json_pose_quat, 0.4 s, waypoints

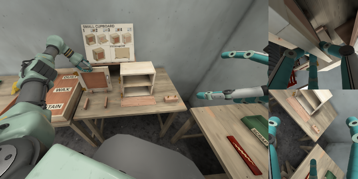R 373 -149 482, 58 46 -67, 70 -70 12, 142, tips 0 -82 147, 71 41 147, -71 41 147. L 580 546 250, 29 -45 -84, 91 41 9, 10, tips 0 22 147, 3 -6 145, -9 -5 144. Base. Head 19 45. Camera 103 28 662, 66 23 -71, 32 -95 0
{"right": {"position": [0.373, -0.149, 0.482], "rotation": [0.101, -0.835, -0.371, -0.393], "gripper": 0.142, "thumb": [0.000, -0.082, 0.147], "index": [0.071, 0.041, 0.147], "middle": [-0.071, 0.041, 0.147]}, "left": {"position": [0.580, 0.546, 0.250], "rotation": [0.255, 0.533, 0.799, -0.113], "gripper": 0.010, "thumb": [0.000, 0.022, 0.147], "index": [0.003, -0.006, 0.145], "middle": [-0.009, -0.005, 0.144]}, "base": [0.000, 0.000, 0.000], "head": [0.327, 0.790]}

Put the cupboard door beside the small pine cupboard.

{"right": {"rotation": [0.101, -0.835, -0.371, -0.394]}, "left": {"position": [0.578, 0.545, 0.296], "rotation": [0.254, 0.533, 0.799, -0.114], "gripper": 0.000, "thumb": [0.000, 0.006, 0.139], "index": [-0.012, 0.008, 0.132], "middle": [0.005, 0.004, 0.135]}}
